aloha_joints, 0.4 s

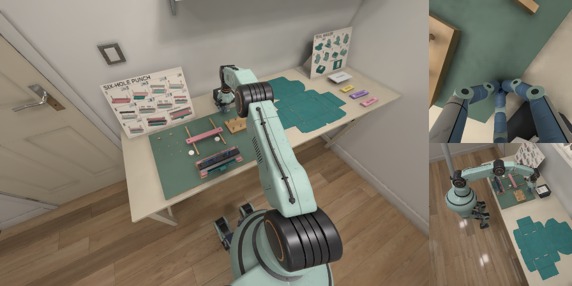R joints 16 61 43 4 67 -16, 641 -185 818, 1 1 -100, 100 -1 1, 7, tips 0 -10 146, 10 5 146, -11 6 146. Torso joints 233. Base. Head -26 56. Camera 39 179 1469, 51 -25 -83, -44 -90 0
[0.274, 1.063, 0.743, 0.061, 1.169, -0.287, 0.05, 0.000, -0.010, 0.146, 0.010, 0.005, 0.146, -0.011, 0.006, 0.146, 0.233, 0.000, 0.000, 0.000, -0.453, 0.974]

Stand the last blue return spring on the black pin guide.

[0.271, 0.966, 0.868, 0.061, 1.140, -0.303, 0.00, 0.000, -0.003, 0.143, 0.000, 0.000, 0.141, 0.000, 0.000, 0.140, 0.233, 0.000, 0.000, 0.000, -0.453, 0.974]
